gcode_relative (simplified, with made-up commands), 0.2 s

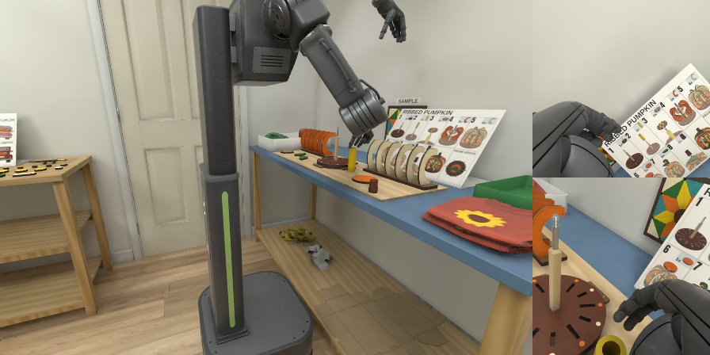R 466 3 924, -17 38 -91, 91 41 0, 50, tips 13 8 105, 20 70 105, 5 71 105, -8 34 55, -18 32 50. L 527 -77 1316, 0 0 -100, -100 0 0, 81, tips 13 10 103, 18 -89 104, 3 -90 105, -11 -90 102, -24 -88 86. Base. Camera -237 -845 1088, 33 90 -28, 94 -35 -1

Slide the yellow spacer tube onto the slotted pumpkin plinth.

T1 G91 G1 X0.0 Y-0.2 Z-12.6 A0.0 B0.0 C0.0 S40.5
T1 M100 (thumb) 0.0 3.5 0.0
T1 M100 (index) 0.0 -3.5 0.0
T1 M100 (middle) 0.0 -3.7 0.0
